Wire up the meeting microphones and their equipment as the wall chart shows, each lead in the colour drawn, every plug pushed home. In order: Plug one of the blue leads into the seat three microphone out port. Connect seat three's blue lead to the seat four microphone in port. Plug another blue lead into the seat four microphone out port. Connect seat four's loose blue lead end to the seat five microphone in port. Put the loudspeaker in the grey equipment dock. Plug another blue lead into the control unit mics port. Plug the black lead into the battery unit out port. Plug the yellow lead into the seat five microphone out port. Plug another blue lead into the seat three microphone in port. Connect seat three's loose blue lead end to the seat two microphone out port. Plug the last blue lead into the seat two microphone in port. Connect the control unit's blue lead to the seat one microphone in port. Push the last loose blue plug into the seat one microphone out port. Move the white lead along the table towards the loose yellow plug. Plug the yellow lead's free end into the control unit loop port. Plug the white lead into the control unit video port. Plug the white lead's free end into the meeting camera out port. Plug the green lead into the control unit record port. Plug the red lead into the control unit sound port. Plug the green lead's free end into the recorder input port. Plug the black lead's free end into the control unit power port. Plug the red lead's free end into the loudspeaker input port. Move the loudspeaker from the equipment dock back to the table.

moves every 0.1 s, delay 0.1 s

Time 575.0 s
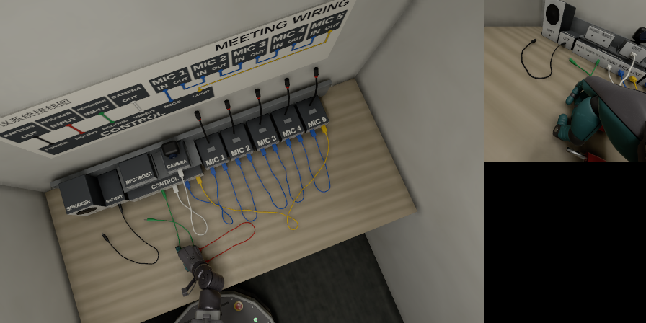C579 R441851216470594483449499586008t517529604i518567605m507536586r491532578l482532570e473794181

R505500504
R505501504
R505501504
R505501503
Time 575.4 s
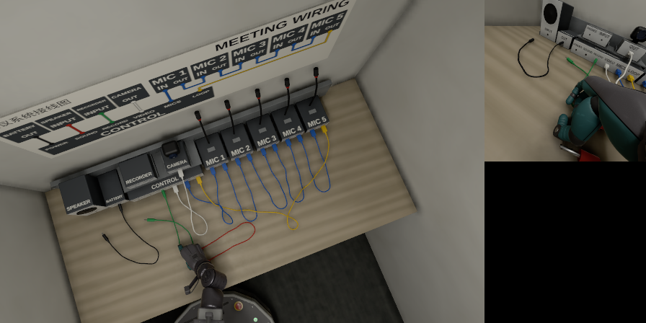C579 R443851218470594483449499586008t517528604i518567605m507536586r491532578l482532570e475794183

R505501503
R505501504
R505501504
R505501504i499501501
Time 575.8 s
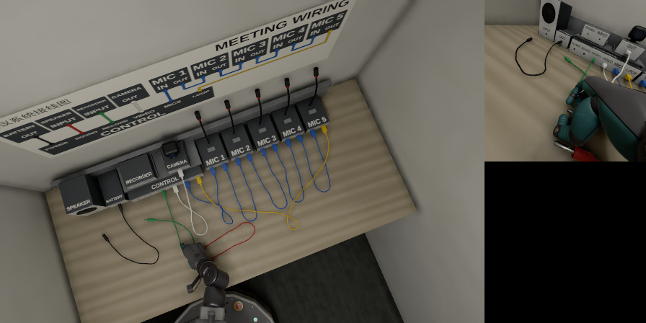C579 R445851219470594483449499586008t517528604i518567605m507536586r491532578l482532570e477794184

R505501504r501499500
R505501504
R505501504t501500500
R505501504r500500499
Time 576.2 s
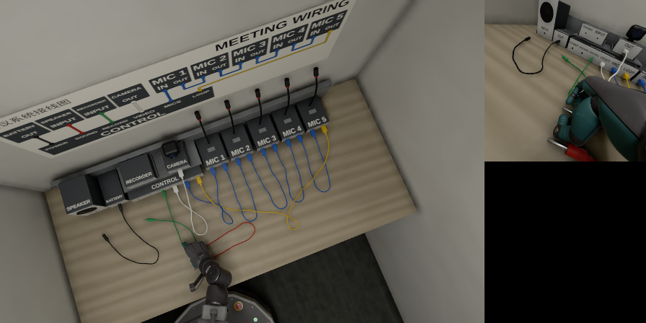C579 R447851220470594483449499586008t517528604i518567606m507536586r492531579l482532570e478794185

R505501504
R505501504
R505501504i500502500
R505501504
